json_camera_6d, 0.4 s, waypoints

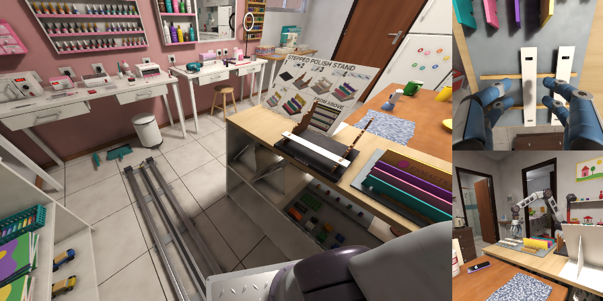R 742 178 273, 3 75 66, 78 -43 46, 50, tips 18 -33 146, 18 33 146, -18 33 147, -18 -33 147. Base. Camera 407, 0 -75 -66
{"arm": {"position": [0.742, 0.178, 0.273], "rotation": [-0.630, -0.497, 0.597, 0.776, -0.435, 0.456], "gripper": 0.050, "thumb": [0.018, -0.033, 0.146], "index": [0.018, 0.033, 0.146], "middle": [-0.018, 0.033, 0.147], "ring": [-0.018, -0.033, 0.147]}, "base": [0.000, 0.000, 0.000]}

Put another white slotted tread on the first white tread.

{"arm": {"position": [0.766, 0.206, 0.271], "rotation": [-0.627, -0.507, 0.591, 0.779, -0.405, 0.478], "gripper": 0.050, "thumb": [0.018, -0.033, 0.146], "index": [0.018, 0.033, 0.146], "middle": [-0.018, 0.033, 0.147], "ring": [-0.018, -0.032, 0.147]}, "base": [0.000, 0.000, 0.000]}
